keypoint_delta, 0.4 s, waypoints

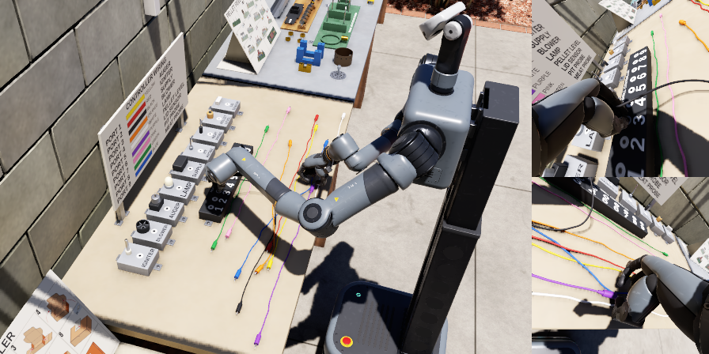R 204 1341 1485, 7 100 -2, -79 7 61, 9, tips 17 28 108, 26 65 109, 6 43 75, -13 40 67. L -119 1300 1411, -4 99 10, 25 11 -96, 1, tips 17 -37 123, 24 -58 125, 6 -53 123, -14 -43 56. Base. Camera 1361, 2 66 75, 100 -3 0

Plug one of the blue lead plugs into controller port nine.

R493521498510496496518499491t500500500i500501499m500500500r500500499 L498512500504499501506501493t503482493i499512496m500508496r500500500
